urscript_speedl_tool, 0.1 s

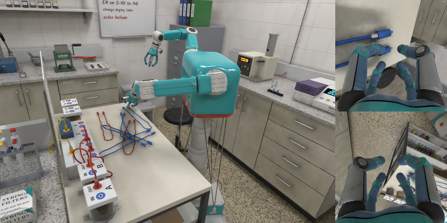R -122 404 1641, -29 96 -3, 9 0 -100, 34, tips 0 -24 124, 24 0 123, 0 24 123, -24 0 123. L -242 614 1356, -39 76 53, -89 -46 1, 35, tips 0 24 123, 23 0 123, 0 -24 123, -24 0 124. Base. Camera 649, 2 44 90, 100 -4 0

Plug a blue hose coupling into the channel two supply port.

speedl(in_tool([0.000, 0.000, 0.000, 0.00, 0.00, 0.00]), a=5) # right
rq_move(186) # right
set_thumb([0.000, 0.000, 0.000]) # right
set_index([0.000, 0.000, 0.000]) # right
set_middle([0.000, 0.000, 0.000]) # right
set_ring([0.000, 0.000, 0.000]) # right
speedl(in_tool([0.018, -0.020, 0.053, -0.04, 0.01, -0.01]), a=5) # left
rq_move(186) # left
set_thumb([0.000, 0.000, 0.000]) # left
set_index([0.000, 0.000, 0.000]) # left
set_middle([0.000, 0.000, 0.000]) # left
set_ring([0.000, 0.000, 0.000]) # left
set_base([0.000, 0.000, 0.00])
